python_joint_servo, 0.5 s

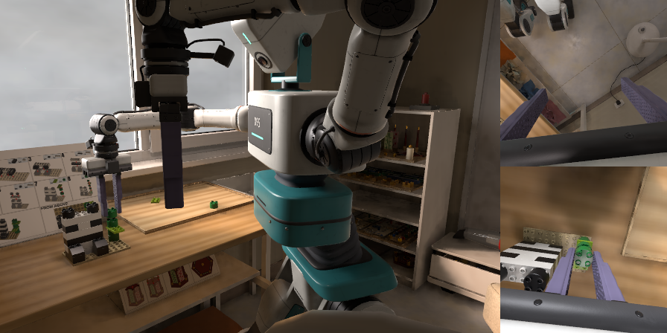R joints 87 48 -88 85 88 -90 -82, 523 -288 102, 0 0 -100, -87 -49 0, 30. L joints -18 132 42 114 -47 88 -135, 355 260 316, 0 0 -100, 0 100 0, 128. Torso joints 306. Base. Camera 369 811 467, -24 -95 -22, -97 24 0
right.servo_j([1.523, 0.832, -1.531, 1.492, 1.539, -1.570, -1.423])
right.gripper.move(0.030)
left.servo_j([-0.316, 2.308, 0.727, 1.982, -0.823, 1.531, -2.358])
left.gripper.move(0.128)
torso.move(0.306)
base.move(0.000, 0.000, 0.000)

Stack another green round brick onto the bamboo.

right.servo_j([1.491, 0.831, -1.537, 1.484, 1.522, -1.539, -1.428])
right.gripper.move(0.000)
left.servo_j([-0.319, 2.311, 0.728, 1.980, -0.822, 1.531, -2.358])
